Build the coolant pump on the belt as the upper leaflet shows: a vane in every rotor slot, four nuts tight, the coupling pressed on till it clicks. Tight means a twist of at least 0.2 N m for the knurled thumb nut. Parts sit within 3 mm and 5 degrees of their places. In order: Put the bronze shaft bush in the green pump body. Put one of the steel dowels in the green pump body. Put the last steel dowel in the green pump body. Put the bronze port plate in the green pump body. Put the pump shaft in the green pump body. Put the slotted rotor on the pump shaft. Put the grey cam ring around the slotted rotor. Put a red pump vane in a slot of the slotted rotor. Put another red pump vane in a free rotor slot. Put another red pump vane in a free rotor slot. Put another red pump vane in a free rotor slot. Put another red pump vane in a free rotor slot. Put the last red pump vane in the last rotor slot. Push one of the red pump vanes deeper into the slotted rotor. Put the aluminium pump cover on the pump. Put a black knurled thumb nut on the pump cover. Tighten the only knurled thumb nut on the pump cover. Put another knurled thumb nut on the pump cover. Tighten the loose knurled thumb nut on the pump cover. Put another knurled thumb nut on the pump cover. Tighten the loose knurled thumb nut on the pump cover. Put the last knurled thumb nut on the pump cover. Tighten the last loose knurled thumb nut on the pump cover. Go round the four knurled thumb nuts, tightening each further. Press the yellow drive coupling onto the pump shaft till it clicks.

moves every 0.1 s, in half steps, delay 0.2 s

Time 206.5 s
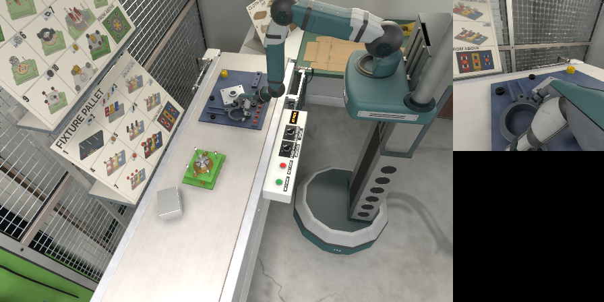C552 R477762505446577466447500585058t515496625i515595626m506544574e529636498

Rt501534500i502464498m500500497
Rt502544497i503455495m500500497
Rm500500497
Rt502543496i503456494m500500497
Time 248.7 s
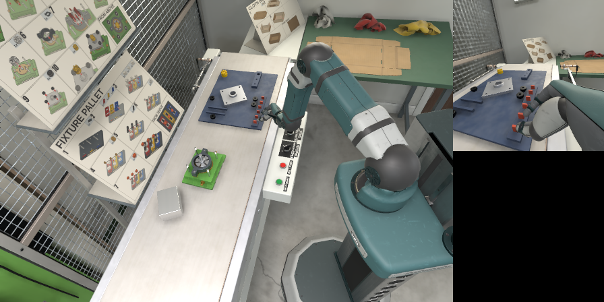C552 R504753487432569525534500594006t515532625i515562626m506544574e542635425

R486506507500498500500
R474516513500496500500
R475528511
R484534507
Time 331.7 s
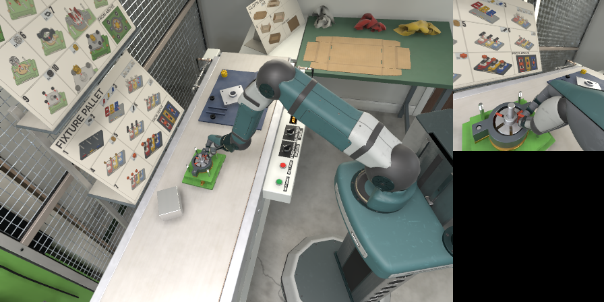C552 R447748433452586483466500594000t515541624i517556625m507545563e513624396

hold
R500502498
hold
R500502500
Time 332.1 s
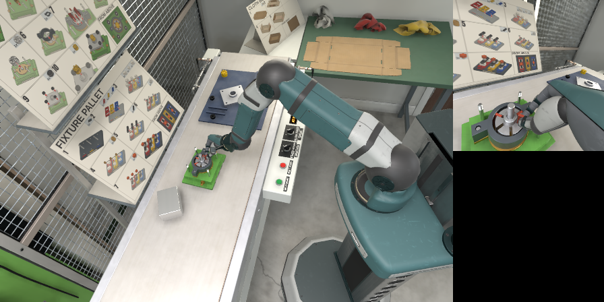C552 R447748433452586483466500594000t515541624i517556625m507545563e513624396

R500502500
hold
hold
hold
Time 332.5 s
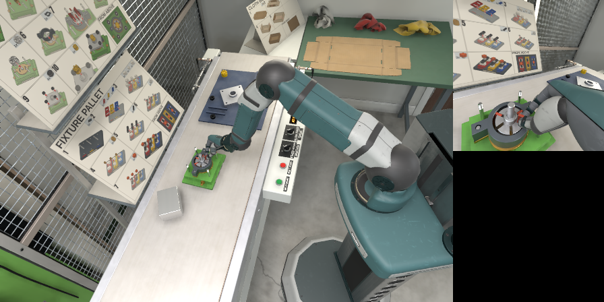C552 R447749433452586483466500594000t515541624i517556625m507545563e513624396

R498504501500498498500
R496506501501494494500
R491504502505488487500
R490498506508484483500
R490496506508480481500
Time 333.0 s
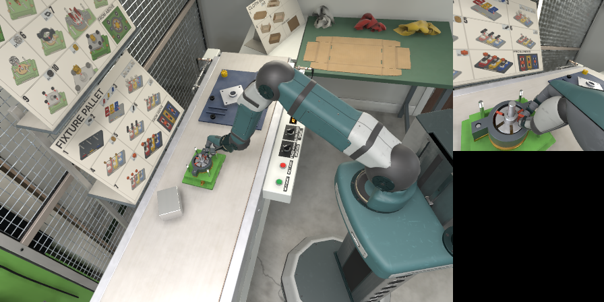C552 R446750433455587482464500593000t515541624i517556625m507545563e512625396

R492498506510480482500
R492498506510478482500
R494500507510478482500
R492498506510476482500
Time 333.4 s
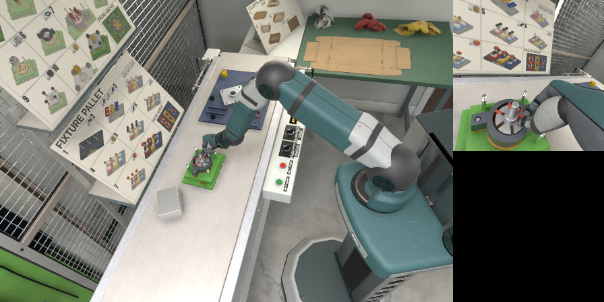C552 R445749434471594483449500586000t515541625i517555625m507545563e512624395

R493500504512476484500
R492500506511476486500
R492500506511476486500
R490500506513476487500
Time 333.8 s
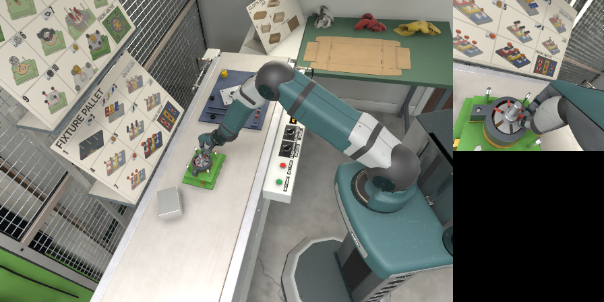C552 R444749436485598487435500576000t515540625i517555625m507545563e512624395

R490500506513476489500
R490500506513476489500
R491500504513476489500
R489500504515476489500
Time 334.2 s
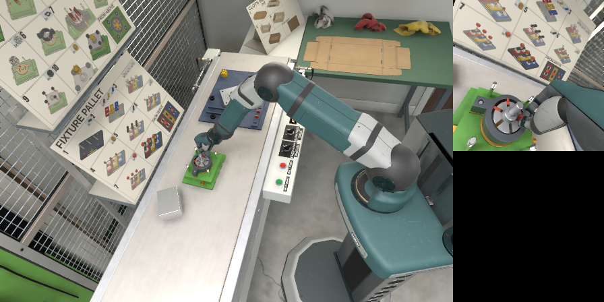C552 R443749437496600495423500564000t515540625i517555625m507545563e511625395

R489500504514474491500
R489500504516474491500
R489500502516476493500
R491500502514478493500
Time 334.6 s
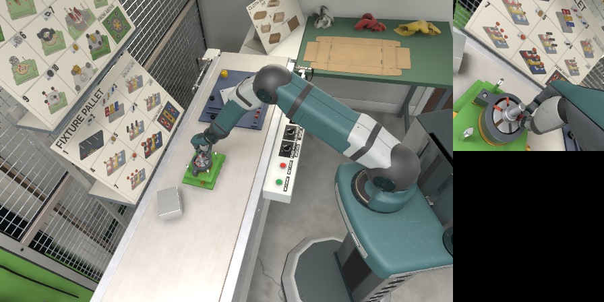C552 R441749437503600505413500549000t515540625i517555625m507545563e510626394

R492500500512480494500t503514495i501490497
R493500496509486496500
R496500493504492499500
R497502493
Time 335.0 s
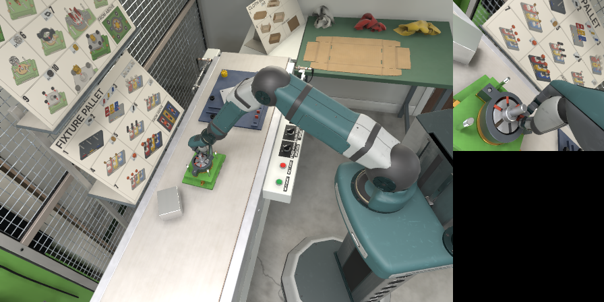C552 R440749437506599514407501537000t515540625i516555625m507545563e510627393

hold
hold
hold
Rt502507498i501495498
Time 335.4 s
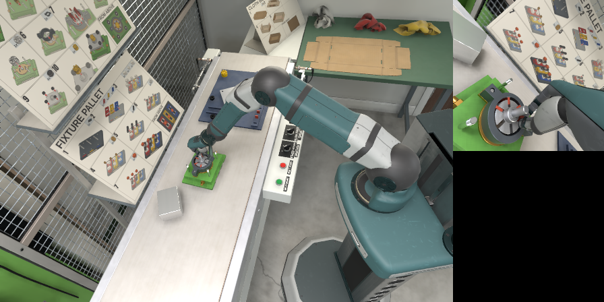C552 R440749436506599515406500535000t514540625i516555625m507545563e509627393

Rt501500500i500499500
Rt500498500i500502500
Rt500496500i499504500
Rt501492499i499508499m500500502
Ri499507500m500501504
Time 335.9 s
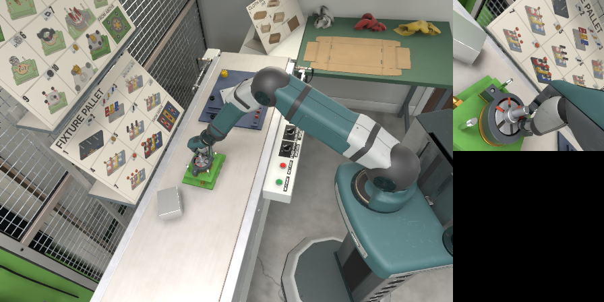C552 R439750436506599515406500535000t514537625i516556625m507545563e509627393

Rt501496499i500504500m500499504
Rm500498507
R500492500t500501500m500499506
R500482500m499501504
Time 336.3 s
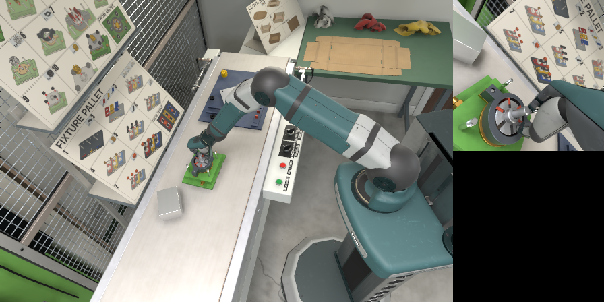C552 R439750436506599515406500535007t515531624i516563625m507544568e509627393

R500464500m499500502
R500446500m500500502
R510442511498506501500
R530456530493518503500m500500502
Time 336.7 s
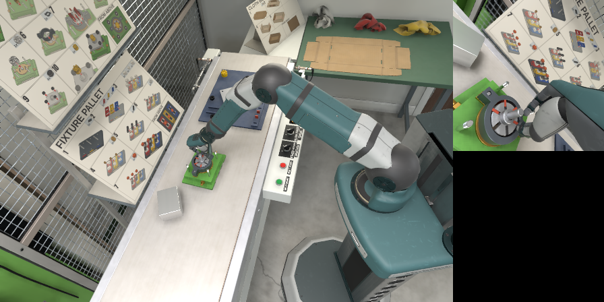C552 R439743436506599515407500535006t515532624i516563625m506544573e511622392

R546474548488528506500
R554488558486534507500
R556496558488534507500
R559500557488534507500
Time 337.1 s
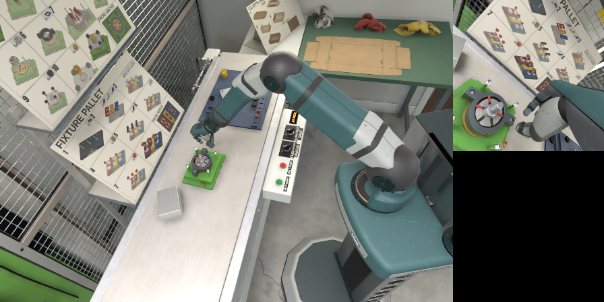C552 R447736444504600507414500551006t515532624i516563625m506544574e517616395

R559500557488534507500
R558500559489536510500
R558500559489536510500
R561500557491534510500
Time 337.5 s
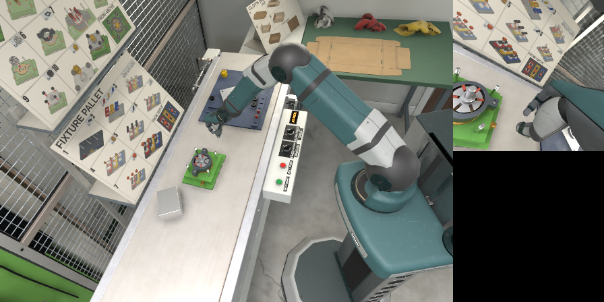C552 R457736454500600499427500569006t515532624i516563625m506544574e521615399

R559500557493534511500
R561500557493534513500
R561500557493534513500
R563500558493534513500
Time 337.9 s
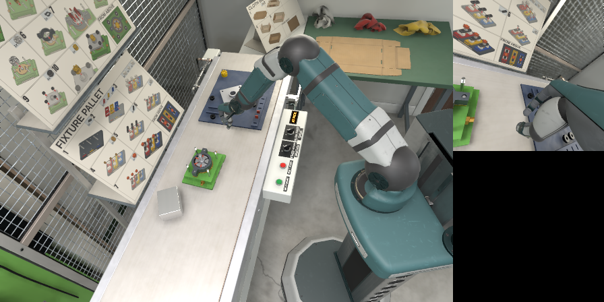C552 R468736465490599494446500584006t515532624i516563625m506544574e527615405

R563502558494534515500
R564504558496534516500
R566510559496534516500
R566518559496534516500
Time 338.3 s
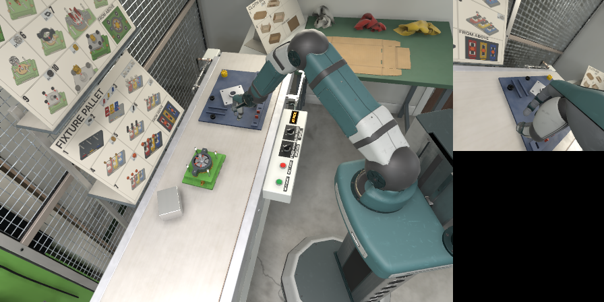C552 R482737478477597493472500596006t515532624i516563625m506544574e535616411

R568530559496534516500
R568538561498534516500
R570548561500534516500
R572554562502532517500
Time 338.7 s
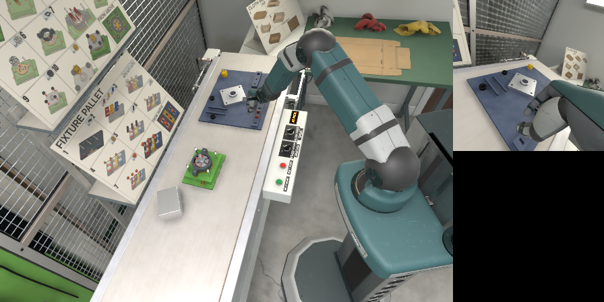C552 R495742491465594498496501600006t515532624i516563625m506544574e541621418

R565552556503528515500
R555544546503524513500
R536528529502516509500
R520512513
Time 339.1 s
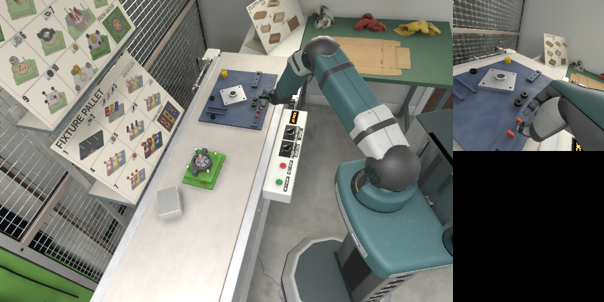C552 R506751501456590506515501599006t515532624i516563625m506544574e545630424

hold
hold
hold
hold
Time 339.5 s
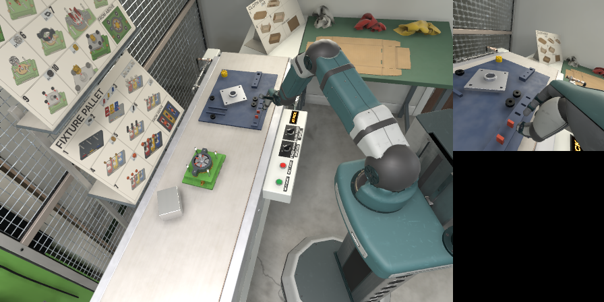C552 R509754504454588509520501598006t515532624i516563625m506544574e547634426

R485506505502498500500
R470514507502496500500
R470526507500496500500
R483532504
R494530501
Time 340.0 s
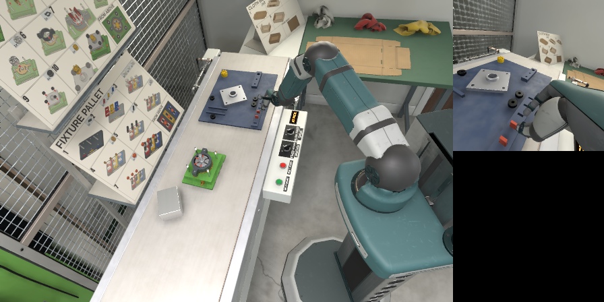C552 R505755505454588509518500598006t515532624i516563625m506544574e545638427

R498524500
R500512500
R500506500
hold
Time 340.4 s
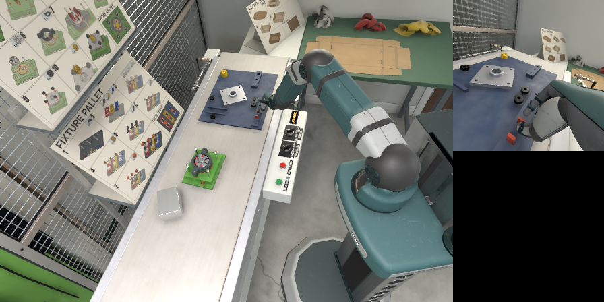C552 R504761505454588508517500598006t515532624i516563625m506544574e544643427

hold
Rt500504500i500496500
hold
Rt500504500i500496500
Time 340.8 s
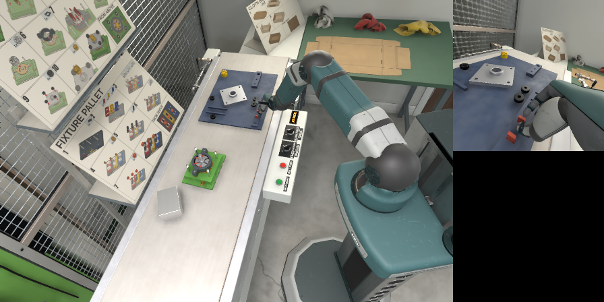C552 R504762505453588508517500598006t515532624i516562625m506544574e544643427

Rt500504500i500496500
Rt500504500i500496500
Rt500504500i500496500
Rt500502500i500495500
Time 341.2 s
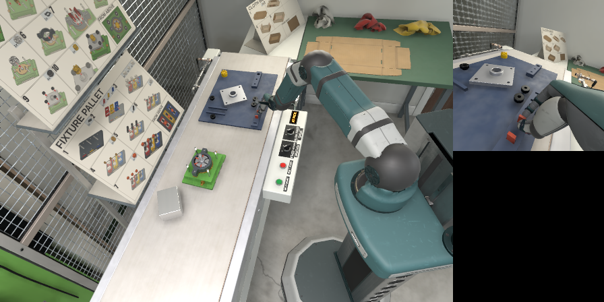C552 R504762505453588508517500598000t515537624i516557625m506544574e544643427

Rt500502499i500498499
Rt501506497i501494497m500500498
Rt501511496i502490496m500500497
Rt501512496i502490496m500500497
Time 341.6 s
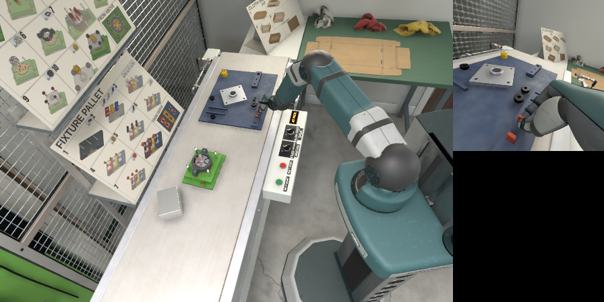C552 R504762505453588508517500598000t515538624i516555626m506544574e544643427

Rm500500497
Rm500500497
Rm500500497
Rm500500497
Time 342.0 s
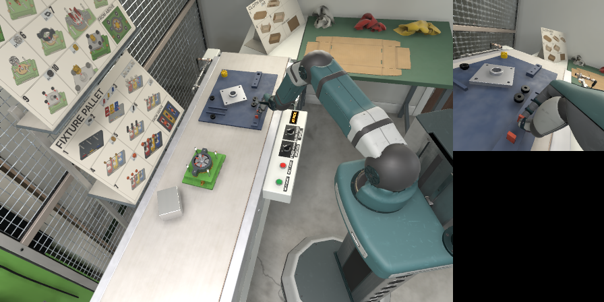C552 R504762505453588508517500598000t515539624i517554625m506544571e544643427

R500494500
R500476500m500500497
R497454497500498500500
R483438477500496500500m500500497
R465428457500492500500
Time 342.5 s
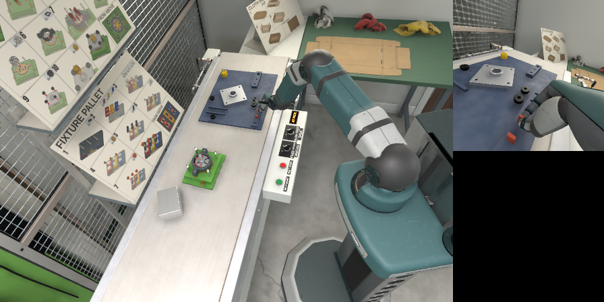C552 R504758505453588508517500598000t515539624i517554625m506544566e545639427

R450428441500488500500t502510497m500501497
R444434433500486500500
R439442426500486500500
R436448423498486501500
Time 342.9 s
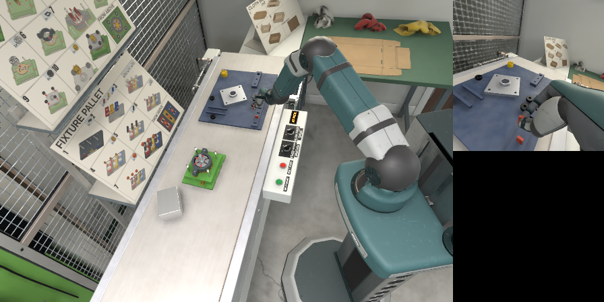C552 R497744496453588506511500599000t514539624i517554625m506545563e541624420

R431460418498484501500
R427472415500482500500
R426486413500480500500
R426494413500482502500
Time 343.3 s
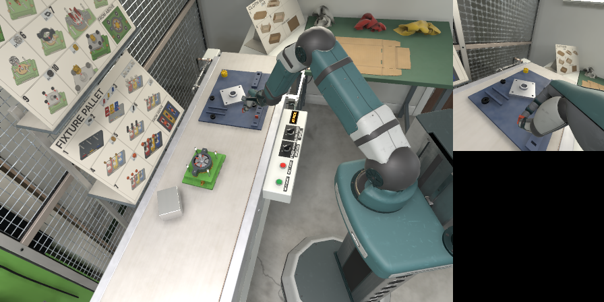C552 R484735480452588500501500600000t514539624i517554625m506545563e536614411

R424500410500482502500t503510496
R424500410498480501500
R426500411498480500500
R426500413500480502500
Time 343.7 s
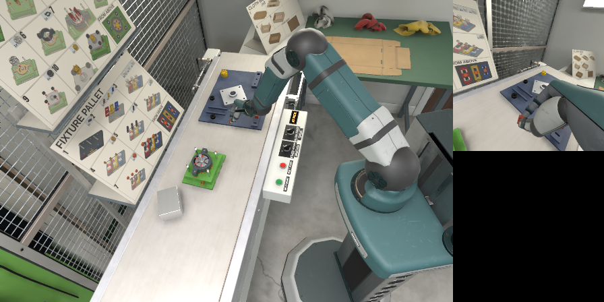C552 R471733465452587495489500599000t515539624i517554625m506545563e530612406

R426502413500480502500
R428506413500480502500
R434526421500482502500
R448546434500486502500
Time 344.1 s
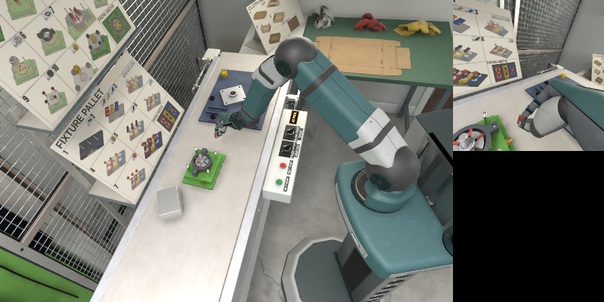C552 R455733445453587487473500596000t515539623i517554625m506545563e521612396

R466558459498492500500
R488556483
R497536497
R500512500
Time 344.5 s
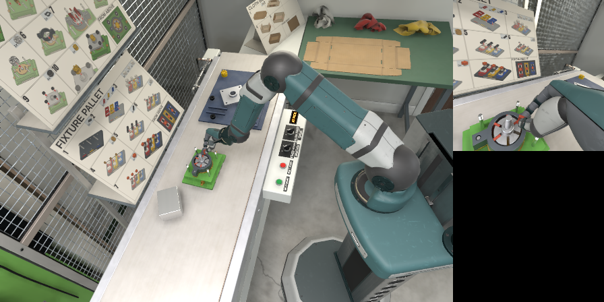C552 R446741434454587482465500594000t515539623i517554625m506545563e515618394

R500500500
R500498500502500500500
R500500500
Rt504510497
